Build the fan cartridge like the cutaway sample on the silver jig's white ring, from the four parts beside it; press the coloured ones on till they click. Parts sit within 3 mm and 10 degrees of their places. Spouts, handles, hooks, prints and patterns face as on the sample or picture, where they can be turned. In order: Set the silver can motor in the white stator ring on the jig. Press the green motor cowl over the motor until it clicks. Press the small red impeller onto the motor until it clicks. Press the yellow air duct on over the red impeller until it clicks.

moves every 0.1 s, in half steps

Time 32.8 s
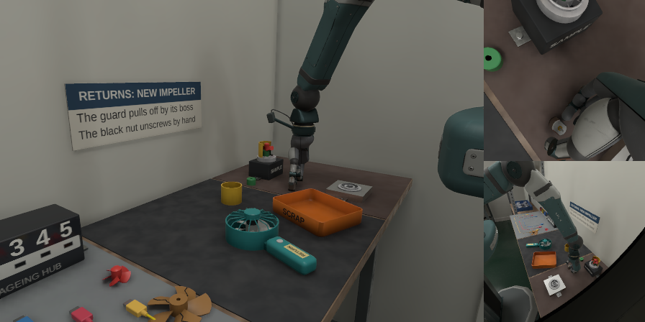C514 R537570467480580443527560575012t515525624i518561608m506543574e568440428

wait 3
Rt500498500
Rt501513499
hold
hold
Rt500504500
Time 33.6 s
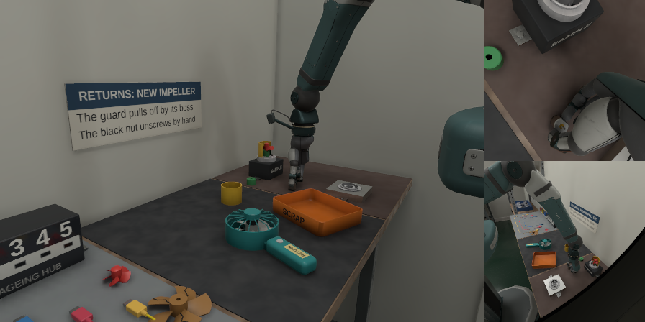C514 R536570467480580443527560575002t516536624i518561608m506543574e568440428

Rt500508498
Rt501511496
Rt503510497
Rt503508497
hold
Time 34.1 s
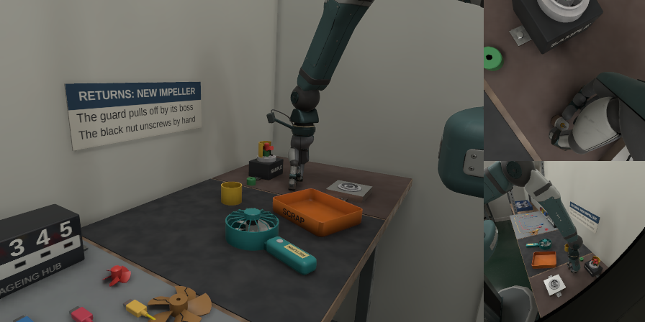C514 R536570467479580443527560575000t516538623i518562608m506543574e568440428

hold
R502480500500498500500
R504458499500494500500
R508452498502480502500
R516460497502468502500
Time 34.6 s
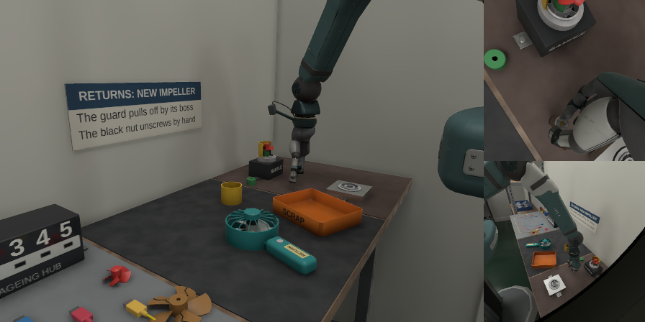C514 R538563467483580443522560577000t517539623i518563608m506543574e570435425

R522470498502464502500
R526478497502462500500
R529484494502460500500
R531488494504462499500
R534492495504462499500
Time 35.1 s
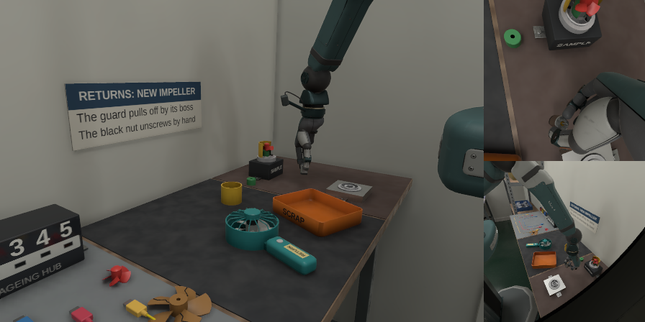C514 R545558466503582443493557582000t517539623i518563608m506543574e574429423

R534494495504462499500
R533496493504462499500
R535498493504464499500
R535498493504464499500
R535500491504462497500
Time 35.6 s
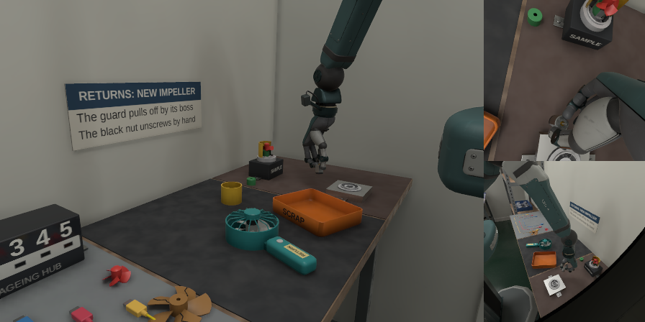C514 R556557464523584451465554576000t517539623i518563608m506543574e578426422

R533500493504462497500
R533500493504462497500
R535502493504462497500
R537504491505462497500
R537506491505462497500
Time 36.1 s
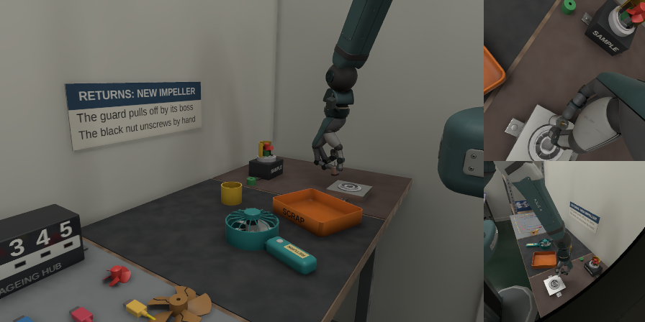C514 R566557463540585466441553561000t517539623i518563608m506543574e581423421

R537508493504466497500
R535514493502478498500
R531518494502490498500
R520516498
R508510500
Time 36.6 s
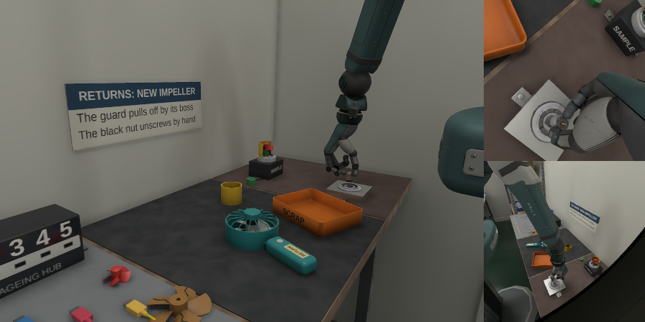C514 R574561462547585475432552551000t517539623i518563608m506543574e584424422

R502506500500502500500
hold
hold
hold
R500504498506496501500
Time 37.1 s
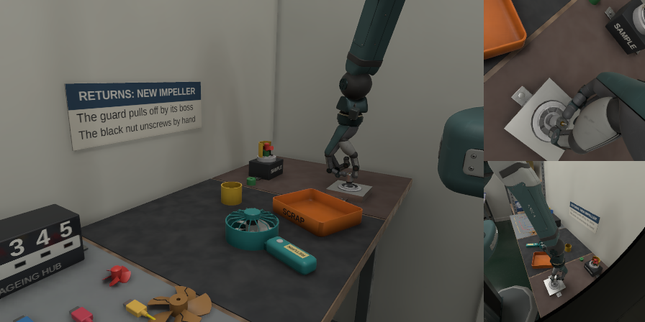C514 R574562462547585476432552552000t517539623i518563608m506543574e584424422

R502508498511494502500
R502510498
R502510500
R500512500
R502512500
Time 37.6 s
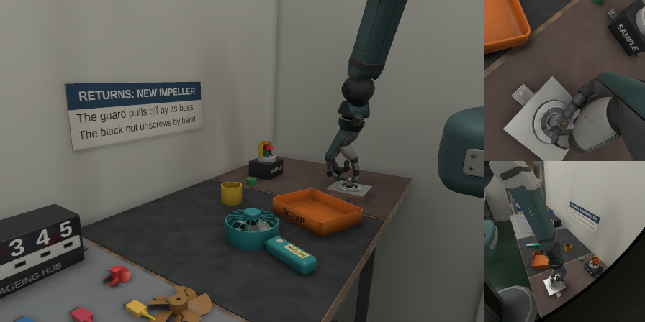C514 R575565461546586480430549552000t517539623i518563608m506543574e584425423

R502510500
R502510500
R500508500
R500504500
hold
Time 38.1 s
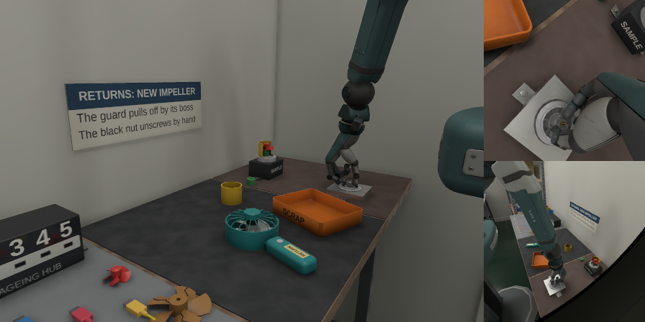C514 R575567461546586480430549552000t517539623i518563608m506543574e584427424

hold
Rt504480502
Rt505480502
Rt505483501
Rt498494500
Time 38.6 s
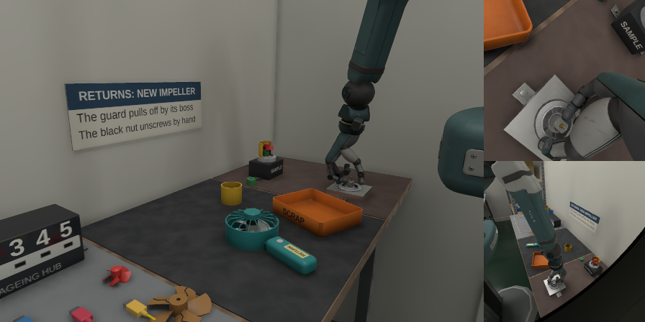C514 R575567461546586480430549552017t522520624i518561608m506543574e584427425

Rt494499500
Rt493500500
hold
hold
Rt499500500
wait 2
R498494502
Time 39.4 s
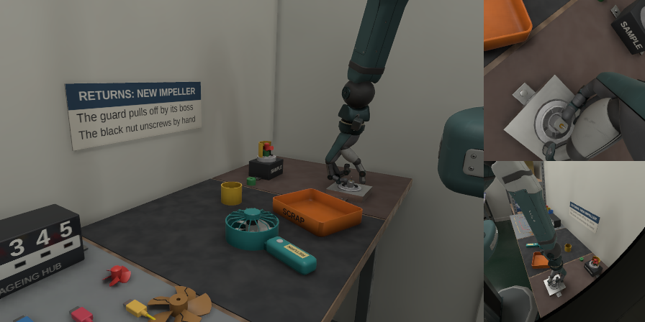C514 R575567461546586480430549552017t514520624i518561608m506543574e584427424

R496486503
R495468503
R495450503500498500500
R496438503
R498438500
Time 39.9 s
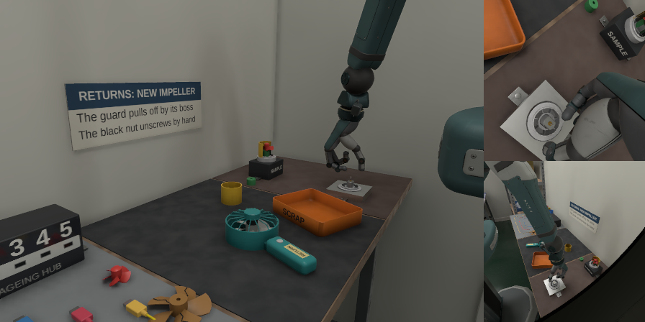C514 R574557462546586481430549552017t514520624i518561608m506543574e585420418

R500452500
R500470500
R500486502
hold
hold
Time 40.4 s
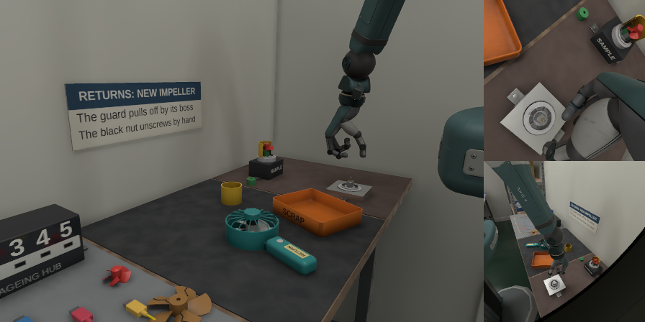C514 R574549462547586481430549552017t514520624i518561608m506543574e587416414

hold
Rt500499500i500501502m500500501
Rt500493501i499510511m499501511
Rt500482502i498526518m498511532
Rt501474500i502536514m498539546
Rt501477497i504529504m499559536
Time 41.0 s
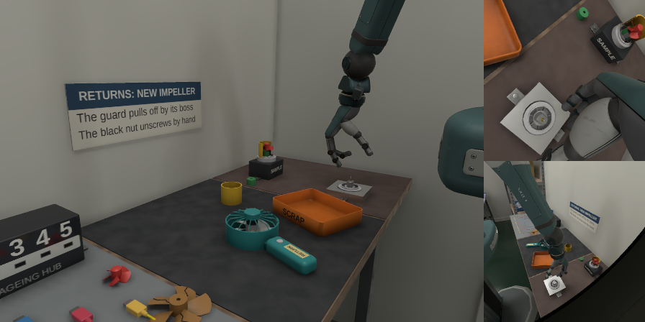C514 R574549462547586481430549552067t515498626i518595627m504566618e587416414

Rt501485497m500543518
Ri502507498m500524501
Rm500511499
hold
R492500502t500511501i500489500m500488500
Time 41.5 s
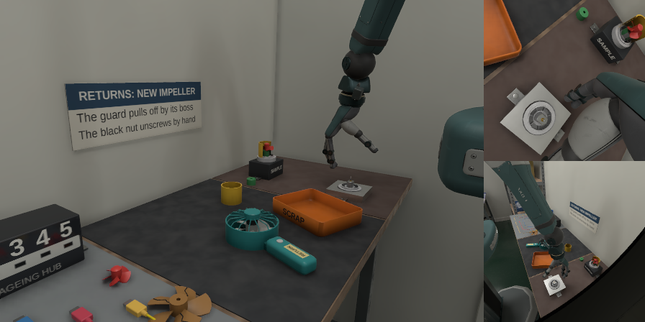C514 R574549462546586481430549552096t515488623i521605625m504605625e587416414

R478500504502496502500t500516501i500488501m500488500
R459502508505498503500t500514501i500488500m500488500
R440502514509502506500t500512500i500489500m500488500
R428502516512508510500t500513500i500488500m500488500
R420502520515512513500t500512500i500488500m500488500
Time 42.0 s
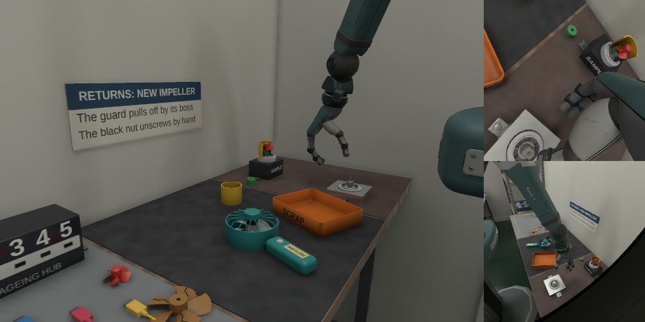C514 R559550466541590486429541557056t515511625i521582626m504583625e582417414

R418502518515514515500t500511500i500488500m500488500
R416502519516514517500t500499500i500499500m500499500
R414504519514514520500t500508499i500494499m500497499
R416504519512514520500t500503500i500496500m500496500
R416504519513514522500t500504500m500495500
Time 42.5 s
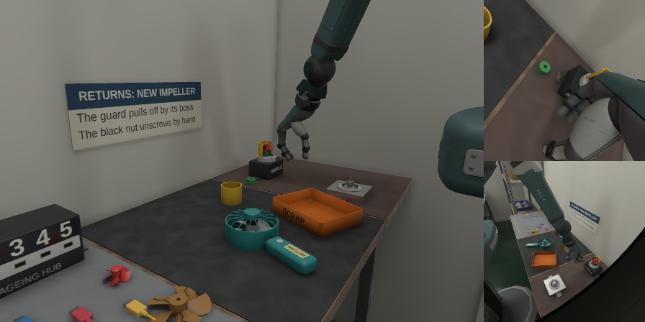C514 R539551472526596493432524569039t515520624i521573625m504575625e573421414

R418508518511516524500t500507499i500496500m500498500
R418510518511516524500t501521495i500487497m500494498
R418514518509514525500t499500500i500501500m500499500
R422518517506510521500m500501501
R430524516505506515500t499489502
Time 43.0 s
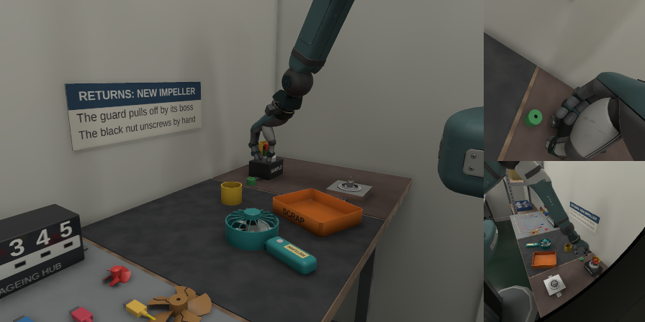C514 R514555478503600499439503579032t515525624i521571625m504571625e564428416

R447526512504502509500
R467526507
R484518503500500502500
R494512499
hold
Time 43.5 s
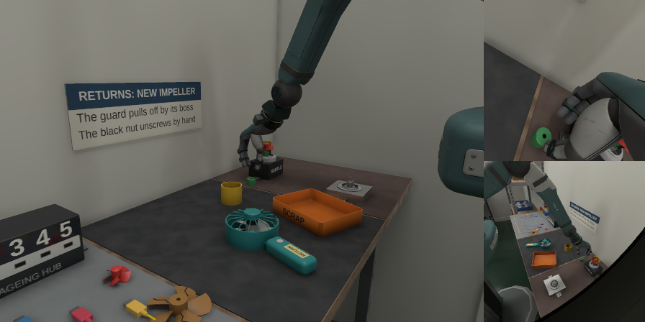C514 R508560479500600500439500579035t515522624i521572625m504572625e560435419

R500502500
hold
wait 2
R500516500
R502530500
R500538500
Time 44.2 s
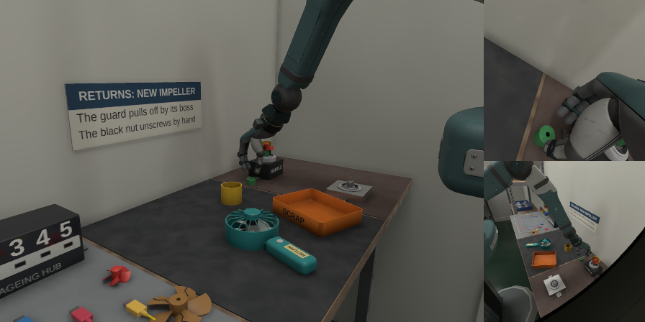C514 R508563479500600500439500579035t515522624i521572625m504572625e559437420

R500538500
R500530500
R502520500
R502510500
R500502500
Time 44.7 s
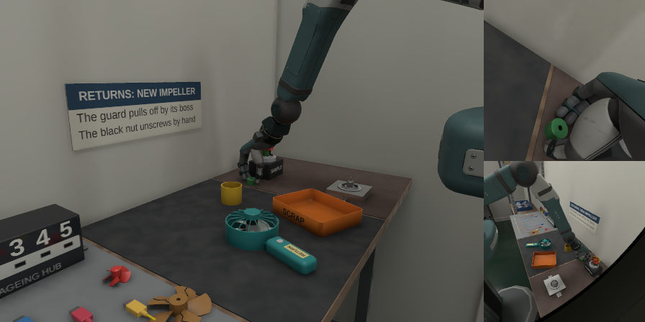C514 R508570479500600500439500579035t515522624i521572625m504572625e557442422

hold
hold
Rt500505500i500495500m500495500
hold
Rt500505500i500495500m500494500
Rt500504500i500495500m500494500
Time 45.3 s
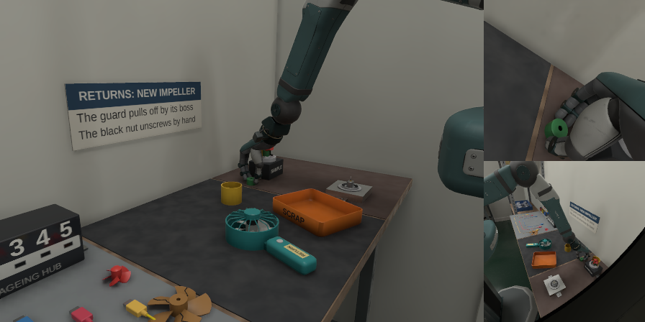C514 R508570479500600500439500579025t515527624i521567625m504566626e557442422

Rt500504500i500495500m500494500
Rt500499500i500494500m500494500
Rt501503499i500498499m500499499
Rt501509498i500496499m500499499
Rt501515496i500495498m500498498
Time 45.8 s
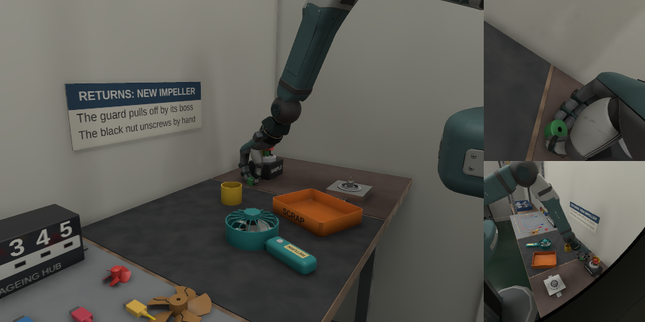C514 R508570479500600500439500579021t515528624i521564626m504563626e557442422

Ri500493498
R500490500t501513497i499491497m500495498
R500472500m500494498
R507448496
R521430494500502500500
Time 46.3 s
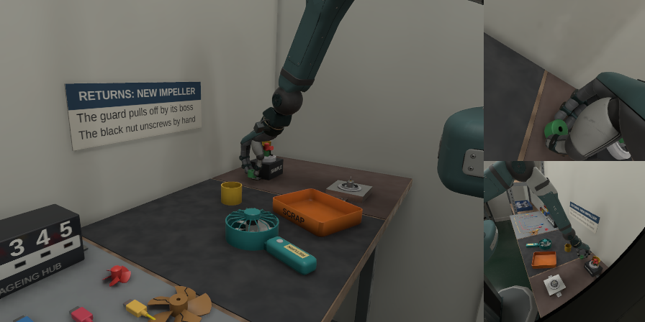C514 R509562479500600500439500579019t515529624i521563625m504562625e559438420

R543430490500504500500
R566446483500508500500
R583466477500512500500
R591484476498512500500
R593496475498514498500
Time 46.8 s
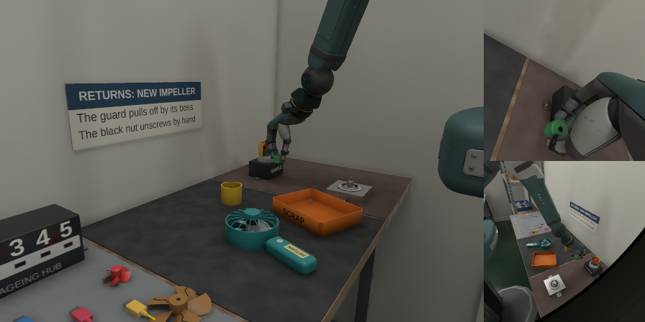C514 R529552473500600500447499585019t515529624i521563625m504562625e569423414

R595502477500514498500
R597502477500516498500
R595500477500516500500
R595500477500518500500
R595502477498518498500
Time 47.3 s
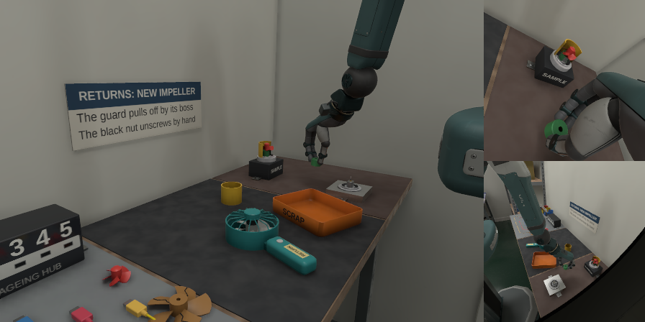C514 R554552466499600501461499592019t515529624i521563625m504562625e580417413

R595504477498520498500
R591508478500520500500
R578510483500516500500
R553514490500510498500
R531516494500506498500
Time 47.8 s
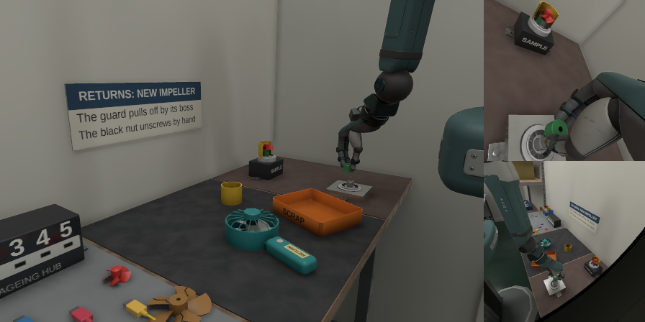C514 R572555461500600500474500597019t515529624i521563625m504562625e589416414

R514512499
R506506501
hold
hold
hold
R498512500499494496500t500513497i500492498m501496499
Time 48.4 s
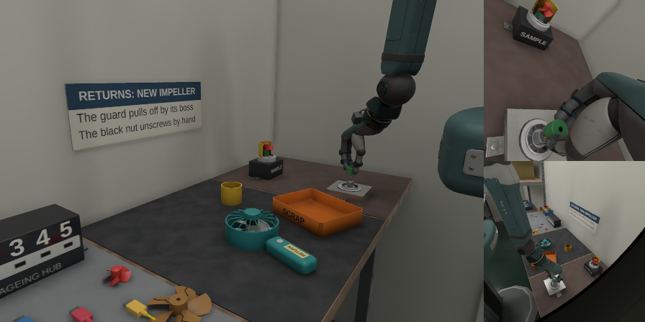C514 R574556461500600500475500597019t515529624i521563625m504562625e589417416

R496522501496490493500
R498522502497492495500
R500518500
R500516500
R500516500
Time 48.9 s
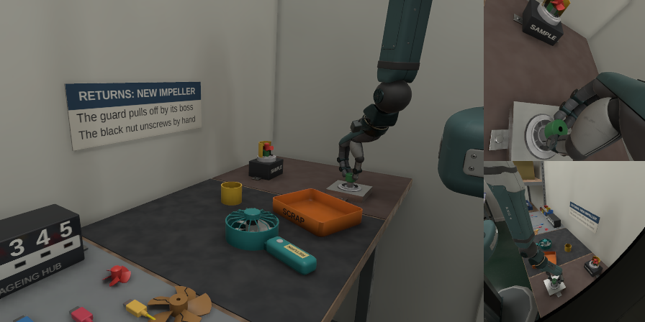C514 R574561461504600499470502595019t514529624i521563625m504563626e588421420

R500516500
R500514500
R500510500
R500506500
hold
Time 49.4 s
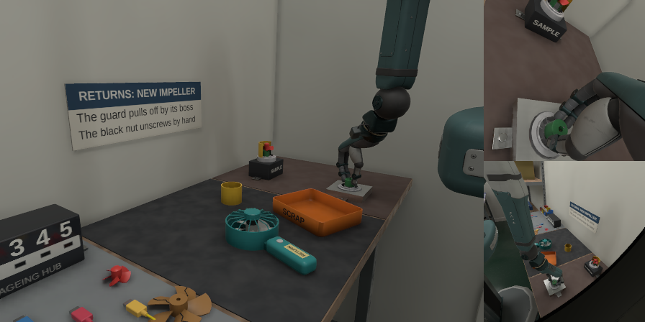C514 R573564462504600499470502595019t514529624i521563625m504563626e587424423

R500502500
hold
hold
R500504500t502517495i499490497m500494498
R500508500t504528490i499483494m500490496
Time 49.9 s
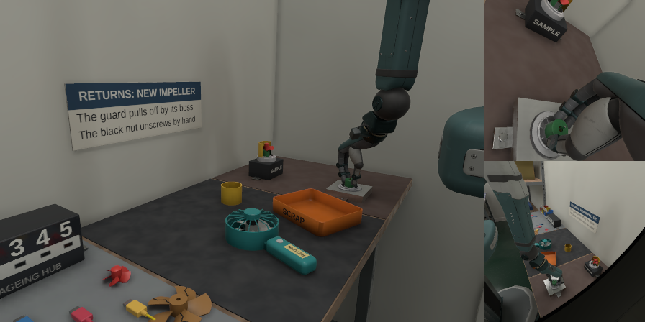C514 R573565462504600499470502595019t514529624i521563625m504563626e587424423

R500512500t505535485i499478491m500488495
R500518500
R500522500t505535484i499478491m501487495
R500524500t505535485i498478491
R500524500
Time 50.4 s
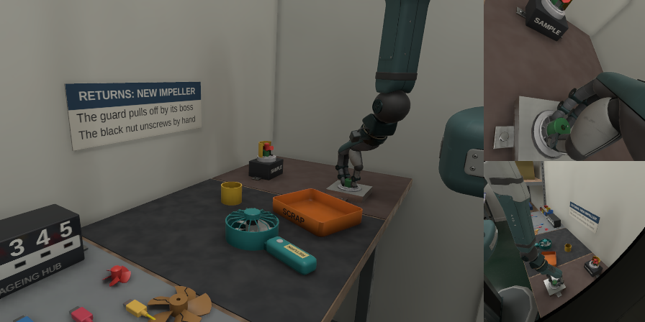C514 R573566462504600499470502595017t514530624i523561625m504562625e587425424

R500524498
hold
hold
R502512500t504529489i498482493m501489496
R502502500t503522492i498487495m501492497
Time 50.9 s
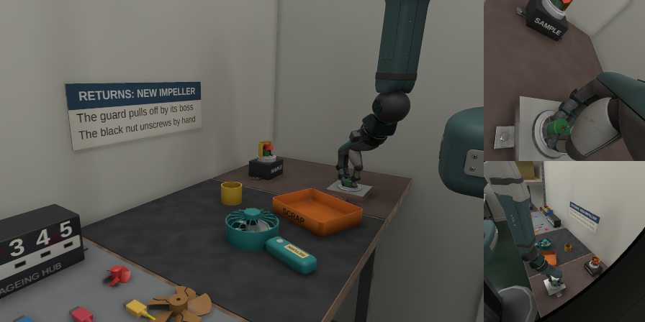C514 R573566462504600499470502595017t514530624i522561625m504562625e587426424

R500498500t503516495i499491497m501494498
R500494500
hold
hold
hold
Rt501508498i499495499m500497499
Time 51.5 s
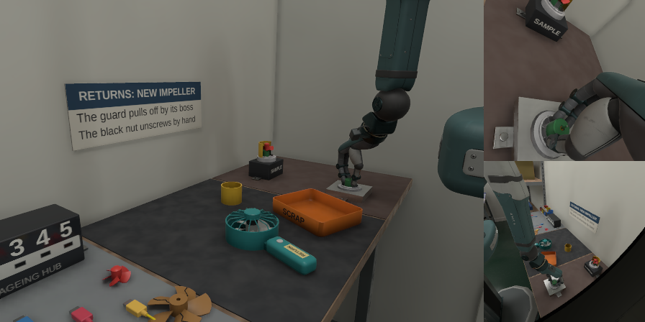C514 R573565462504600499470502595018t515529624i522562625m504562625e587424423

R500502500t500501500i500500501m500499500
Rt500498500i500502500m500502500
R500498500t500495500i500504499m500504500
R500482500t500491500i500509499m500510499
R497464496500498500500t500490501i499508500
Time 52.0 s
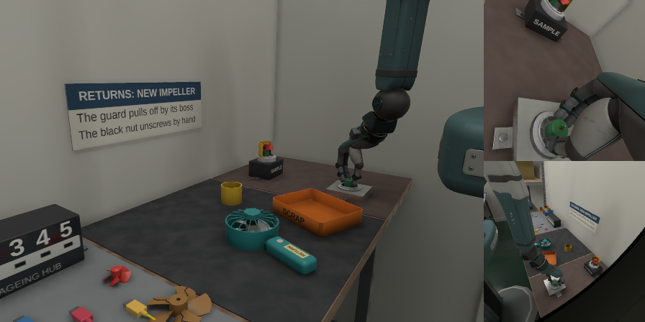C514 R573564462504600499470502595027t515525624i522567625m504567625e587423422

R477450488500492500500t500496500i499505500m500505500
R455446478500486500500
R432460465500480500500t500502500
R417480451500474500500
R409494443500472502500
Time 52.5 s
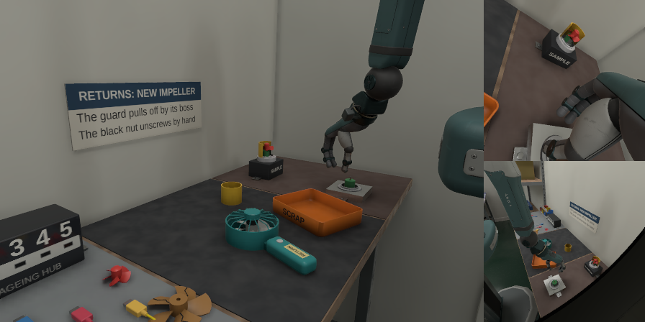C514 R560553454504600500456502590036t515522624i521572625m504572625e583414410

R408500439500472502500
R408500437498470502500
R408500437498470502500
R408500435498470502500
R409502432498470502500
